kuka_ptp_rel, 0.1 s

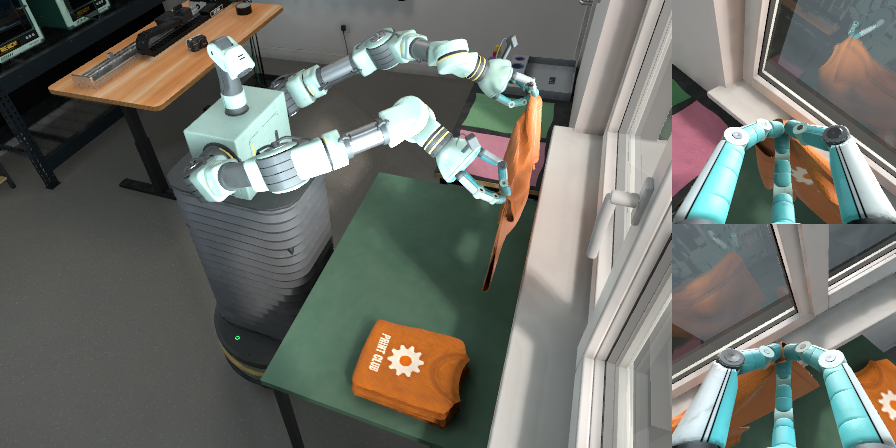R joints 120 18 -106 61 -136 76 2, 782 -192 429, 85 -20 -48, -51 -54 -68, 2, tips 0 -10 144, 7 3 144, -8 4 144. L joints 118 17 -102 57 -146 87 1, 779 229 429, 80 35 -49, 60 -42 68, 0, tips 0 9 144, 6 -5 144, -4 -5 143. Torso joints 249. Base. Camera 842 -1000 1094, -35 64 -68, 91 40 -9

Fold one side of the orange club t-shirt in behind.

R: PTP_REL {A1 -0.61, A2 -0.40, A3 0.03, A4 -1.14, A5 -0.79, A6 -0.98, A7 0.75}
R: GRIP(8.2)
L: PTP_REL {A1 -0.66, A2 -0.85, A3 0.31, A4 -1.86, A5 -0.20, A6 -1.22, A7 0.19}
L: GRIP(9.7)
